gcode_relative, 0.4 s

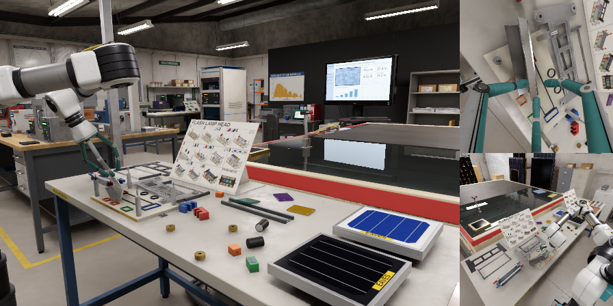R 414 -78 112, 46 -7 -88, 60 -71 37, 33, tips 0 -23 200, 20 12 199, -20 11 200. Base. Camera 94 -1220 374, 59 79 -18, 80 -60 -2

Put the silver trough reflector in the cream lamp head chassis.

G91 G1 X-3.2 Y21.5 Z-6.5 A-14.3 B-0.4 C21.2 S33.9
